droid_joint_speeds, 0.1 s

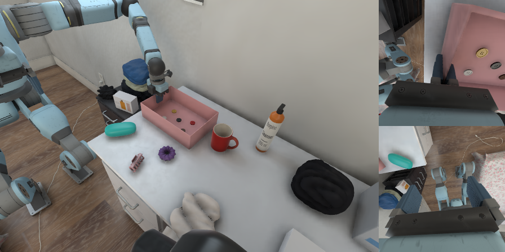R joints 103 9 -84 93 -76 97 -95, 507 64 337, 0 0 -100, 0 -100 0, 94. L joints 103 81 -124 107 86 -69 -64, 476 551 46, 0 0 -100, 100 0 0, 3. Torso joints 176. Camera 1071 37 644, -43 56 -71, 76 65 6

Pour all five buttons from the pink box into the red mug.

[0.00, 0.00, 0.00, 0.00, 0.00, 0.00, 0.00, 0.00, 0.00, 0.00, 0.00, 0.00, 0.00, 0.00, 0.00, 1.00, 0.000]
